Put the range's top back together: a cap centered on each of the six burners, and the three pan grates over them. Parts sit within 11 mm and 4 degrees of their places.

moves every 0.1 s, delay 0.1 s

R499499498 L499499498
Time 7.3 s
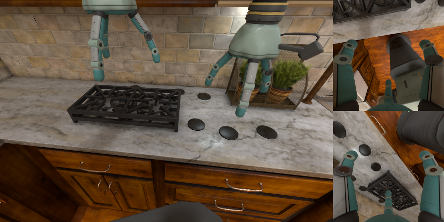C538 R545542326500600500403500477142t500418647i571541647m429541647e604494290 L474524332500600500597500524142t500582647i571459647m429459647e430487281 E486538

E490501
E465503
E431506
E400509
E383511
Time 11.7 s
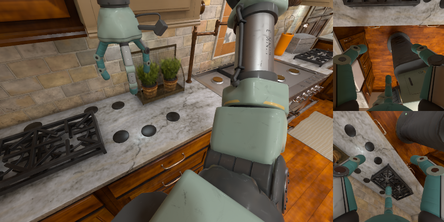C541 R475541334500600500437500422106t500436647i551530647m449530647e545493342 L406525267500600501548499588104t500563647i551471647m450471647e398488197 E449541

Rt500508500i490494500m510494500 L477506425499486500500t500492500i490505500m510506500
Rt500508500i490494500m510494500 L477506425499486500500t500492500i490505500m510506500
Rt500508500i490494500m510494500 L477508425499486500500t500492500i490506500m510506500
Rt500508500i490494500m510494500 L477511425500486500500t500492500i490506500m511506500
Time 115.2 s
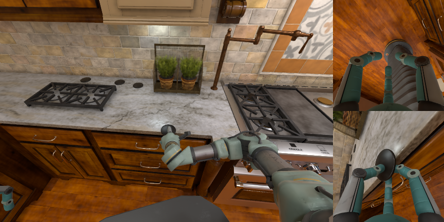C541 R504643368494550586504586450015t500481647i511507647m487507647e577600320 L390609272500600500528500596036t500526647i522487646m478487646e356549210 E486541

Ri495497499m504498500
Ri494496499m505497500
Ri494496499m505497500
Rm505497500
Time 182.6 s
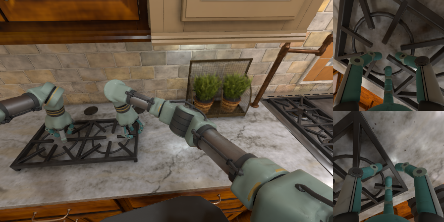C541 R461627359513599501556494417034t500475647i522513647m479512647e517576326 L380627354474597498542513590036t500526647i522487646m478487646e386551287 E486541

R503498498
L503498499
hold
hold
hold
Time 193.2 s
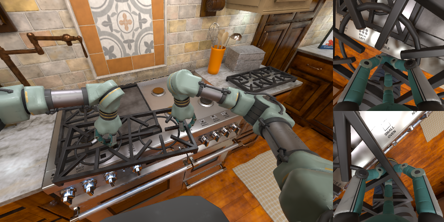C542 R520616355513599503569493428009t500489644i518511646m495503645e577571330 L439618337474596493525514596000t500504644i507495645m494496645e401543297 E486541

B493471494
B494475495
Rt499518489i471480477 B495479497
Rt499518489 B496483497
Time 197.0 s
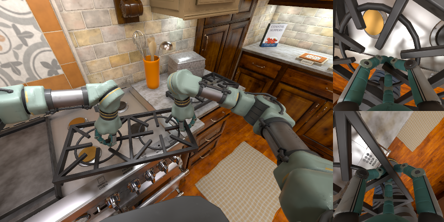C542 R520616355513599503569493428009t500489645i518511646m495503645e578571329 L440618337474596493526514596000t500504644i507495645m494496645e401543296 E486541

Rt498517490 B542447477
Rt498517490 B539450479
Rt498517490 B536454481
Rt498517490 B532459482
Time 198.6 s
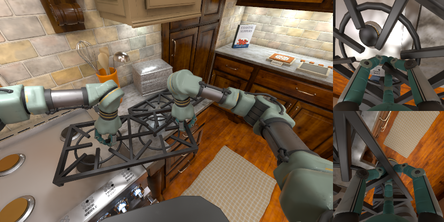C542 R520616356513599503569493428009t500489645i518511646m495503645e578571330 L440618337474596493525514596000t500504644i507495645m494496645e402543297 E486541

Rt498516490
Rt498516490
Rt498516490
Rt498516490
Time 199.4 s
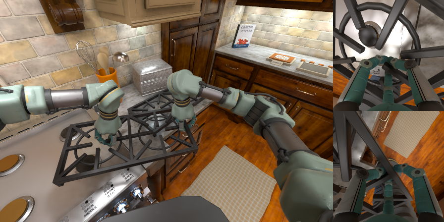C542 R520616355513599503569493428009t500489645i518512646m495503645e578571330 L440618337474596493526514596000t500504644i507495645m494496645e401543297 E486541

R479493478500510501500t498516490 L478487509501510499500
R468493469501514501500t498516490 L466486514501515500500
R459493463501517500500t498516490 L458486516501518500500
R454494460500519500500t498516490 L456487518501520500500
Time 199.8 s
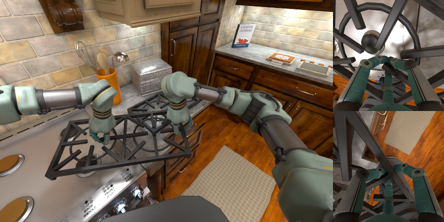C542 R512616348513599501558494419009t500489645i518512646m495503645e573568332 L430618341474596497539514591000t500504644i507495645m494496645e396542294 E486541

R452495459500520501500t498516490i469479475e456492509 L456487518500520499500
R451496459500520501500t498516490e454495507 L458488519500520499500
R449496459500520501500t498516490e451497505 L460488519501520500500
R447497460500520501500t498516490e445495503 L461488519501521500500
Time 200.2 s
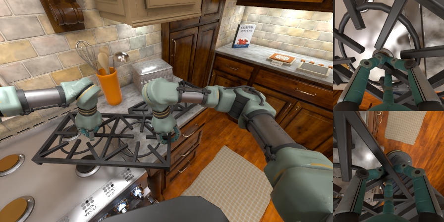C542 R497617336513599498538493408009t500489645i518512646m495503645e560565334 L415619347475597502558514580000t500504644i507495645m494496645e391542290 E486541

R445497461501520501500t498516490e444494501 L462489518501521500500
R442498462501519501500t498516490e442495498 L463490518501521500500
R440499462501520501500t498516490e438497494 L463491517501520500500
R437500463501520501500t498516490e437498490 L464491517501520500500
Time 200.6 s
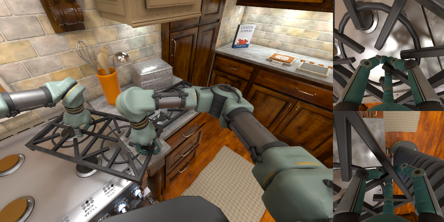C542 R479618324513599495516493402009t500489645i518512646m495503645e541563334 L402620353476597507575514564000t500504644i507495645m494496645e387543286 E486541

R436500464501520502500t498516490e436499486 L465491517501521500500
R434501466501520502500t498516490e434501481 L466492516501521500500
R433502467501520502500t498516490e435501477 L468493516501521500500
R431503469501520501500t498516490e433502471 L468493515502520500500
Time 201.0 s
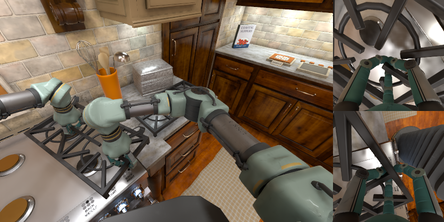C542 R458621313511599492493493400009t500489645i518512646m495503645e521563329 L389623359479597512588513545000t500504644i507495645m494496645e385546285 E486541

R433502472501519501500t498516490e435502467 L471493514502519501500
R441501477501516501500t498516490e444503467 L475492511501516501500
R455499482501512502500t498516490e456503472 L482489508501513501500
R474497489501507502500t498516490e474501482
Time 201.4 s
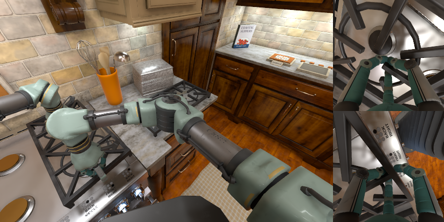C542 R438623305510599490474493404009t500489645i518512646m495503645e503564320 L380626364482597516595513528000t500504644i507495645m494495645e386549285 E486541

Rt498516490e486501490
Rt498516490
Rt498516490
Rt498516490
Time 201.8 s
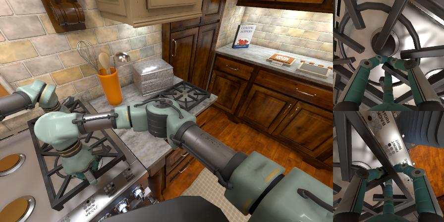C542 R434624304509599490471493404009t500489645i518512646m495503645e500565318 L379626364482597517596513525000t500504644i507495645m494496645e385550284 E486541

Rt498516490 L503485499
R500495499501500502500t498516490 L503486499501500501500
R500496500501500503500t498516490 L504488499500501503500
R501496500500500505500t498516490 L505489499500501505500
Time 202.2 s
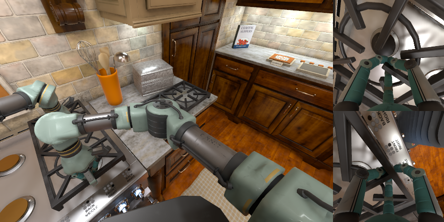C542 R434624304508599490471492405009t500489645i518512645m495503645e501565318 L378627365481597517596514525000t500504644i507495645m494496645e386550285 E486541

R502496500500500506500t498516491 L506490499500501505500
R502496500t498516491 L505492499500500504500
Rt498516490 L505493499
Rt498516490 L504494499
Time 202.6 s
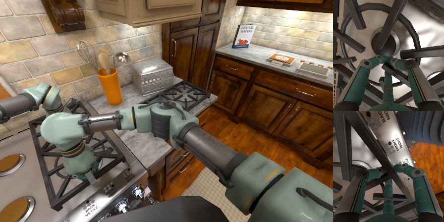C542 R434625304504599488471490405010t500489645i518512645m495504646e502567319 L378629365477596516595518524000t500504644i507495645m494496645e387551286 E486541

R500494501t498516490 L503494499
Rt498516489 L504493499501500501500
R500493501t498516490 L504491500
R501493501t498516490 L505491500
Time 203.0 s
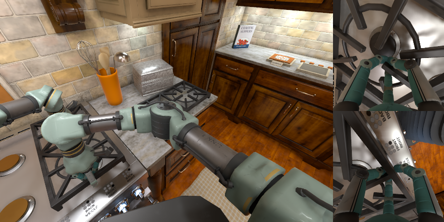C542 R434625304504599488471490405010t500489645i518512645m495504646e503567319 L378632365477596516595519524000t500504644i507495646m494496645e388553286 E486541

R500493501t498516490 L505492500
R500494502t498516490 L504494499
R499494502t498516490 L503494500
R499494503t498516490 L503495502
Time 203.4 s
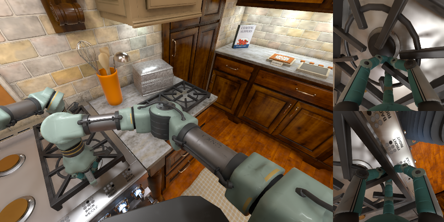C542 R433625304504599488471490405010t500488645i518512645m495504646e502568318 L378635365477596516595519524000t500504644i507495646m494496645e388555287 E486541

R498493504t498516490 L504496506i473516476
R498493504t498516490m531497479 L504497507
R498493504t498517490 L502497507
Rt498517490i470479477 L501496504
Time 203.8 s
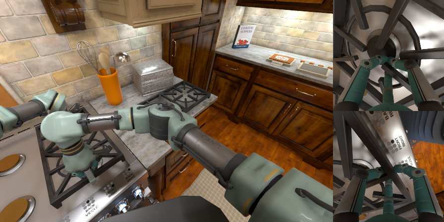C542 R432626306504599488471490405010t500488645i517511644m495503646e501568318 L377637368477596516595519524000t500503644i506495645m494495645e391558290 E486541

Rt498517489 Lt500481486
Rt498517489
Rt498517489 Lt500481487
Rt498518489
Rt498518489m532497478
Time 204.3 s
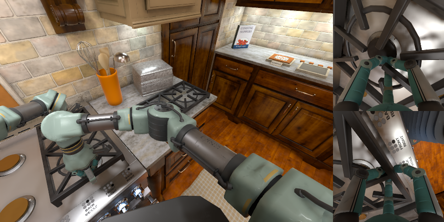C541 R431626307504599488471490405010t500488645i517511644m495503646e500568318 L376638369477596516595519524000t500503644i506495645m494495645e391559291 E486541

Rt498518489 L501502501t500487492i482512487m518511487
Rt498518489 L501500501t500497498i495503497m505503497
R499492500t500521487i472482482m527484475 L501498502t500501500i501500500m499500500
L500496503t500502500i502499500m498499500
L500495503t500503500i502499500m498499500
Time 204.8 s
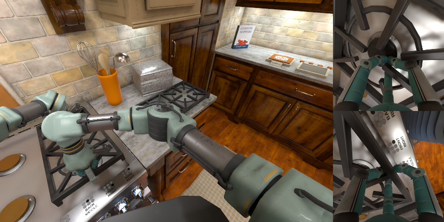C541 R431626308504599489471490405010t500487646i517510644m494502646e499568319 L376638370477596517595519523001t500505644i508494646m492494646e392560292 E486541

L501495503t500507500i504498500m496498500
R498491500 Lt500518501i512494500m488494500
R498491500 Lt500523502i512494501m488494501
Lt500526503i510495501m488493502
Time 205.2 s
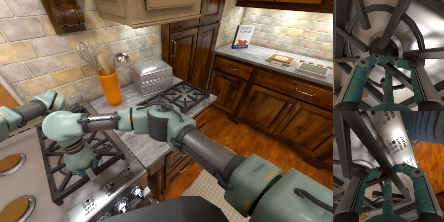C541 R431626308504599489471490405010t500487646i517510644m494501646e499568319 L375637370477596517595519523017t500514643i517489646m485494644e391560292 E486541

Lt500524503m489490503
R498493500 L504493504t500520502i503499500m490489502
R498499499 L504481505t500518503m491489502
R498504498 L506467502t500518503m494488502
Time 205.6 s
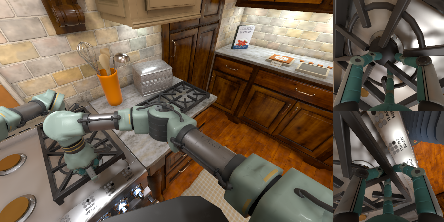C541 R432627309504599489471490405010t500486646i517510644m494501646e500569319 L375637369477596517596519523036t500528644i522487647m476493646e391559292 E486541

R498509498 L507457492t500502501i496503498m505496499
R498510497 L510455478t500489498i487507495m517505495
R499510499 L516458459t500475492i478513488m526513488
R500505499 L518471439t500475490i475514484m527515484
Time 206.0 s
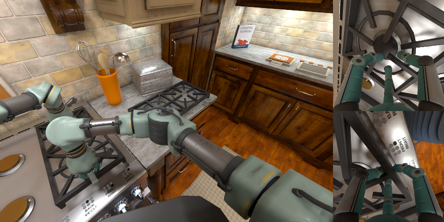C542 R432633307504599488471490405010t500487645i517510645m495502646e500573317 L378624363476596517595520523017t500522644i511493642m488493642e384548285 E486541

R499502500 L519482429500498499500t500504503i511494505m490494505
R499501500 L520485424500496498500
R499503501 L519486422499491497500m484489508
R499505501 L518487421499485495500
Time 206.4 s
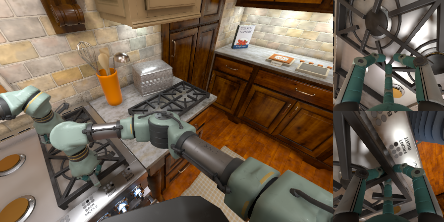C541 R432636307504599489471490405010t500487645i517510645m494501646e500575317 L384619341477596517594518527030t500525646i520489646m481489646e371541268 E486541

R499506501 L516487421498479494500t500500499
R500507502 L514488421498473492500t500499499
R502506503 L511488423498469491500t500501500
R504505505 L508489425498466490500t500501501
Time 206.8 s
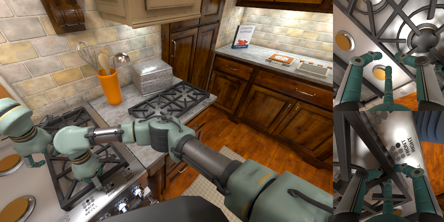C541 R432641307503599489471490405009t500488645i517510645m494501646e500579316 L388615315481598510585511551035t500525646i522488647m478487647e362540252 E486541

R504502505 L507490428499464489500
R504502504 L506491433498464489500
R503502504 L505493452499473492500
hold
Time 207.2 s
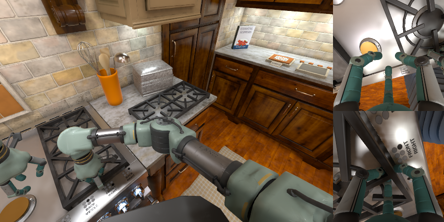C541 R432642309503599489472490405008t500489645i517511645m495501645e501580317 L390612294490599503560503580035t500526647i522488647m478487647e357543234 E486541

L503498492
L502499499
hold
Rt500518488
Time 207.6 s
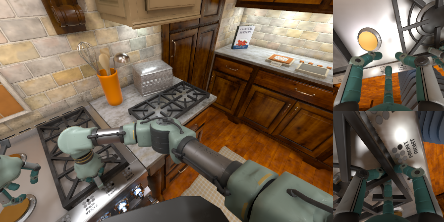C541 R432642308503599488472489405008t500490644i517511645m495502645e501580317 L390612292491600503556503583035t500526647i522488647m478487647e357544232 E486541

R503504503t500510494i484489491m516491488 L501497490499495498500
R502503503501500500500t500501499i498499499m502499499 L503494471499484495500
R502501503t500499500i501500500m499500500 L504492455499476493500
R501500503t500497500i502500501m498501500 L504493451500474493500
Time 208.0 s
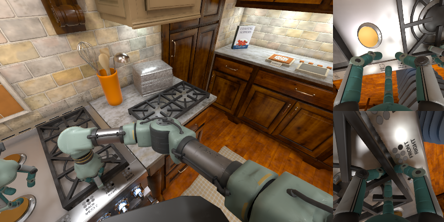C541 R432642309503599488472489405011t500489644i517513644m493503646e501580317 L390611284495600501545502589035t500526647i522488647m478487647e356546225 E486541

R501499502t500496500i503500501m497501499 L503494461500479494500
R500498501500500500500t500491501i507502501m491505500 L503496477
R501491501t500490502i509502502m485509500
R502478500t500492502i510502502m485509501 L502498498499499500500
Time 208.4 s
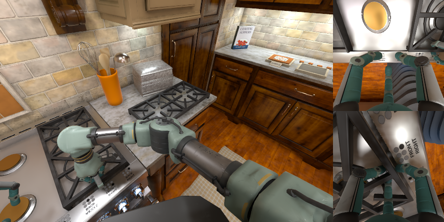C541 R432642309503599488472490405026t500481645i523515645m485507646e501579317 L391610275500600501528499596035t500526647i522488647m478487647e356549214 E486541

R509466502502499500500t500495501i510502502m492505501
R522460505505497501500i501500500
R540464510510494501500i495498499m501500500
R559474516514492502500i492496499
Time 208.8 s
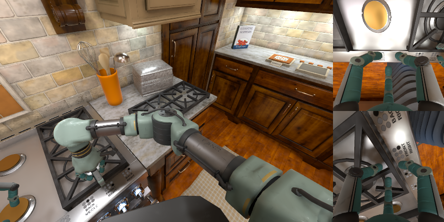C541 R437631311503600493475494403039t500476646i528516647m477513647e506572322 L391610274500600500528500596035t500526647i522488647m478487647e356549214 E486541

R572484520517490502500m501500500
R578490523518489502500t500499500i496498500
R579491523519488502500
R580491522519488502500e570492519
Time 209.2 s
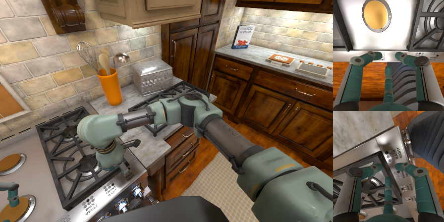C541 R460626319499599514486513402035t500475646i522513646m478513646e527566333 L391610274500600500528500596035t500526647i522488647m478487647e356549214 E486541

R579491522519488502500e574495514 L501499499
R580491522519489502500e578500508
R579491523519489502500e582502502
R579491524519489502500e587507494
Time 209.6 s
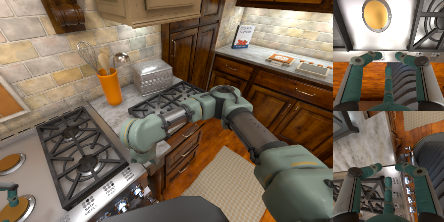C541 R486623327493594535498535406034t500475646i522513646m478512646e554565337 L391610274500600500528500596035t500526647i522488647m478487647e356549214 E486541

R575492531519488502500
R570492544520488502500
R569492554520489502500
R575492557520489502500
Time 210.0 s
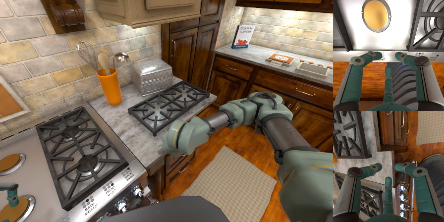C541 R509620341485584553509554416034t500475646i522513646m478513646e585570329 L391609274500600500528500596035t500526647i522488647m478487647e355549213 E486541

R584492550520489502500
R593491537521488502500
R596491521521488502500
R593490503521488502500
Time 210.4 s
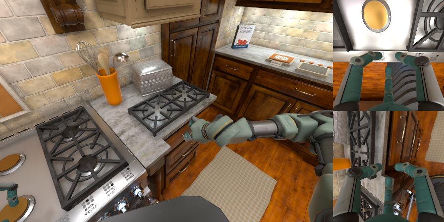C541 R537618355475570567517571432034t500475646i522513646m478513646e620568304 L391609274500600500528500596035t500526647i522488647m478487647e355549213 E486541

R581491491520489502500
R562492486517490502500
R540494487512492501500
R520497492
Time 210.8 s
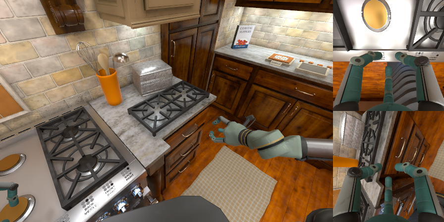C541 R560615353466555576522584450034t500475646i522513646m478513646e637557278 L390609275500600500528500596035t500526647i522488647m478487647e355549214 E486541

hold
R502499499
hold
hold
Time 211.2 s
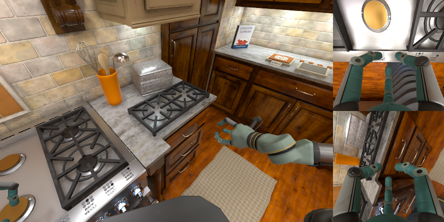C541 R562615352465553577523585452034t500475646i522513646m478513646e639555274 L391609275500600500528500596035t500526647i522488647m478487647e355549214 E486541

hold
hold
R499499499 L499499499
R498499500
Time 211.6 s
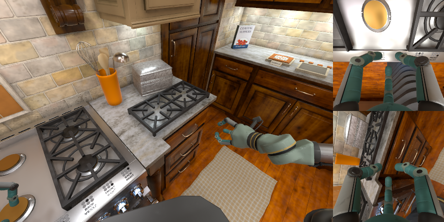C541 R562615352465553577523585452034t500475646i522513646m478513646e638555275 L390609275500600500528500596035t500526647i522488647m478487647e355549214 E486541

L499499499
hold
hold
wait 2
B498503500
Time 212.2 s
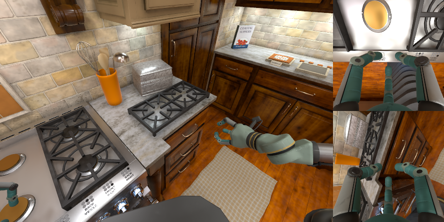C541 R561615352465553577523585452034t500475646i522513646m478513646e638556275 L390609275500600500528500596035t500526647i522488647m478487647e355549214 E486541

B496507500
L499499498 B493511500
R498497496 B491514500
B489518500
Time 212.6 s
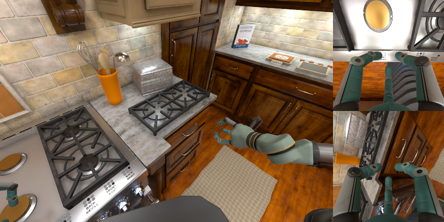C541 R561615352464553577523585452034t500475646i522513646m478513646e637556273 L390609274500600500528500596035t500526647i522488647m478487647e354549212 E486541

B487522500
B484525500
B482529500
B480532501
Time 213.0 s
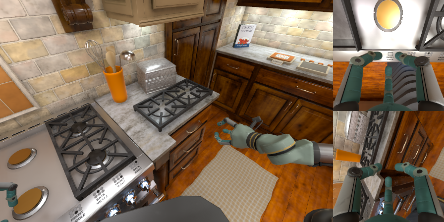C541 R561615352464553577523585452034t500475646i522513646m478513646e637556273 L390609274500600500528500596035t500526647i522488647m478487647e353549212 E486541

B478536501
B476539500
B474542500
B472545500
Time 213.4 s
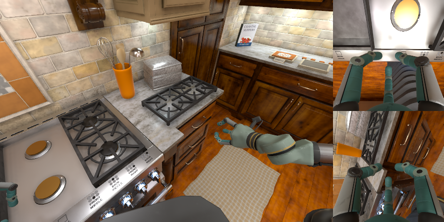C541 R561615352464553577523585452034t500475646i522513646m478513646e636556273 L390609274500600500528500596035t500526647i522488647m478487647e353549211 E486541

B470548501
B469550500
B467553500
B465555500
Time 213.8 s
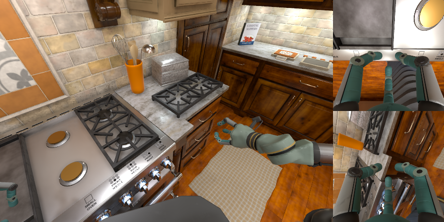C541 R561615352464553577523585452034t500475646i522513646m478513646e636556272 L390609274500600500528500596035t500526647i522488647m478487647e352549211 E486541

B464558501
B463559501
B462562500
B461563500
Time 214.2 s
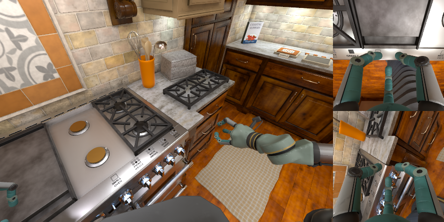C541 R561615352464553577523585452034t500475646i522513646m478513646e636556272 L390609274500600500528500596035t500526647i522488647m478487647e352549211 E486541

B460565500
B459566501
B458567501
B457568501
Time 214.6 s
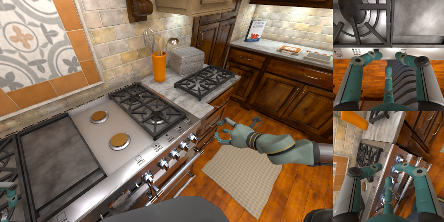C541 R561615352464553577523585452034t500475646i522513646m478513646e635556272 L390609274500600500528500596035t500526647i522488647m478487647e352549210 E486541

B457568500
B457569500
B457569500
B457569501
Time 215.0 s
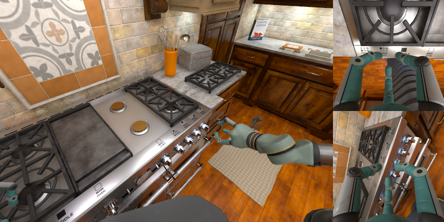C541 R561615352465553577523585452034t500475646i522513646m478513646e635556272 L390609275500600500528500596035t500526647i522488647m478487647e352549211 E486541

B457569501
B458569501
B458568500
B459567500
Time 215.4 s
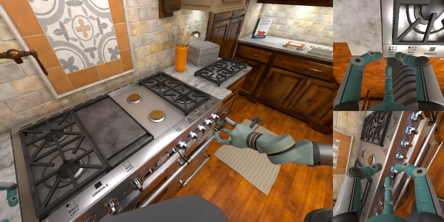C541 R561615352465553577523585452034t500475646i522513646m478513646e635556272 L390609275500600500528500596035t500526647i522488647m478487647e352549211 E486541

B459566500
B460565501
B460563501
B461561501
